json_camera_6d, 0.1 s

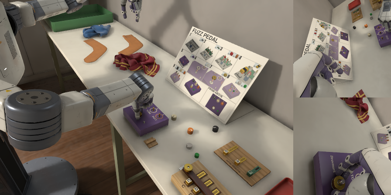R -32 63 871, -1 81 59, 9 -59 80, 27, tips 15 26 125, 24 67 126, 6 68 125, -10 40 66, -21 39 59. L -72 -371 1007, -1 80 60, -79 -38 49, 38, tips 15 -11 124, 15 -83 126, 7 -44 74, -10 -40 66, -21 -39 60. Base. Camera 627, 1 -80 -60
{"right": {"position": [-0.032, 0.063, 0.871], "rotation": [-0.996, -0.063, 0.065, 0.090, -0.587, 0.805], "gripper": 0.027, "thumb": [0.015, 0.026, 0.125], "index": [0.024, 0.067, 0.126], "middle": [0.006, 0.068, 0.125], "ring": [-0.010, 0.040, 0.066], "little": [-0.021, 0.039, 0.059]}, "left": {"position": [-0.072, -0.371, 1.007], "rotation": [-0.617, 0.465, -0.634, -0.787, -0.375, 0.490], "gripper": 0.038, "thumb": [0.015, -0.011, 0.124], "index": [0.015, -0.083, 0.126], "middle": [0.007, -0.044, 0.074], "ring": [-0.010, -0.040, 0.066], "little": [-0.021, -0.039, 0.060]}, "base": [0.000, 0.000, 0.000]}

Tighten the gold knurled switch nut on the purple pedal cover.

{"right": {"position": [-0.032, 0.063, 0.871], "rotation": [-0.944, 0.188, -0.272, -0.331, -0.560, 0.759], "gripper": 0.027, "thumb": [0.016, 0.026, 0.125], "index": [0.024, 0.067, 0.126], "middle": [0.007, 0.068, 0.125], "ring": [-0.010, 0.040, 0.066], "little": [-0.021, 0.039, 0.059]}, "left": {"position": [-0.072, -0.371, 1.007], "rotation": [-0.617, 0.464, -0.635, -0.787, -0.375, 0.490], "gripper": 0.038, "thumb": [0.015, -0.011, 0.125], "index": [0.015, -0.083, 0.125], "middle": [0.007, -0.044, 0.074], "ring": [-0.010, -0.040, 0.066], "little": [-0.021, -0.039, 0.059]}, "base": [0.000, 0.000, 0.000]}
